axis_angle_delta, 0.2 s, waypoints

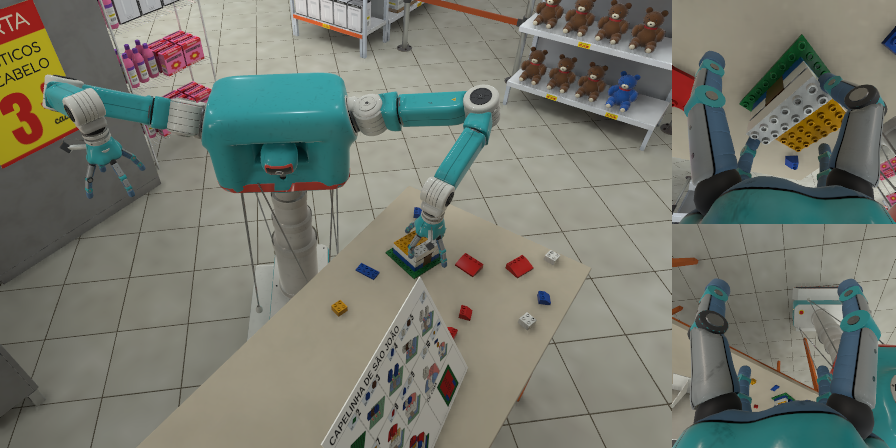R 327 -393 326, 0 0 -100, -70 71 0, 126, tips 0 -73 123, 72 0 123, 0 72 123, -72 0 123. L 359 414 68, -7 -4 -100, 57 -82 0, 89, tips 0 52 123, 77 0 122, 0 -50 123, -75 0 122. Base. Camera 1345 169 1137, -71 -1 -70, 2 100 -3

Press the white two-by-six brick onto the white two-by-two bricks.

right position: 0.0 0.0 0.0; index: 0.0 0.0 0.0; middle: 0.0 0.0 0.0
left position: -0.1 0.0 -0.5; rotation: -0.81 0.03 -0.59 0.1; gripper: 7.4; thumb: 0.0 -3.4 -0.7; index: 0.0 0.0 0.0; middle: 0.0 4.5 -1.4; ring: 0.0 0.0 0.0
base: 0.0 0.0 0.0
